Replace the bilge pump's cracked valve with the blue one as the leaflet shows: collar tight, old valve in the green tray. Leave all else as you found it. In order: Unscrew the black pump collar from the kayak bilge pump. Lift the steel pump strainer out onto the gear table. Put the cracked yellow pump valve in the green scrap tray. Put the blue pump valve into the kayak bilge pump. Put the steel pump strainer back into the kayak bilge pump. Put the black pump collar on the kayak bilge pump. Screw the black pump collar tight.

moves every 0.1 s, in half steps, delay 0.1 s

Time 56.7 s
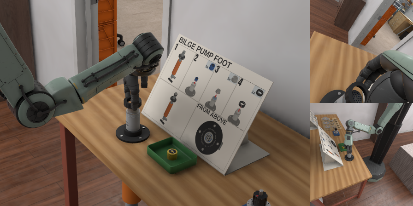C529 R483691605500600501483499599048t519523649i530590650m508590650r487551568e421652531

R500512500500500500500
R499502499
hold
hold
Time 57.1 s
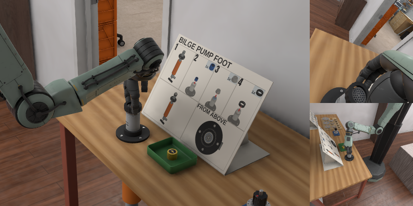C529 R483693605500600501483499599049t519523649i530590650m508590650r487551568e421653531

R501500501
R503500500
R503502500
R500504500
R500508500
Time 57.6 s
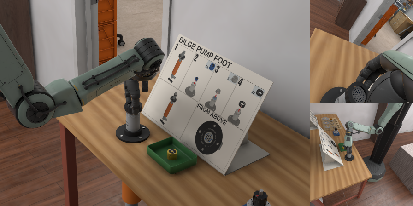C529 R483693605500600501483499599049t519523649i530590650m508590650r487551568e421652531

R500510500
R500506500
hold
hold
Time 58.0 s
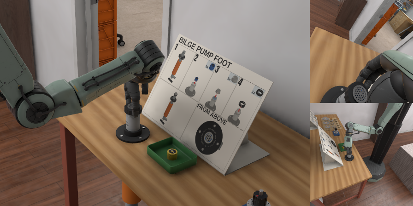C529 R483695605500600501483499599048t519522649i530590650m508589650r487551568e421653531

R500502500t502521496i499489498m499491498
R500506500
R500504500500508500500
R500502500500520500500
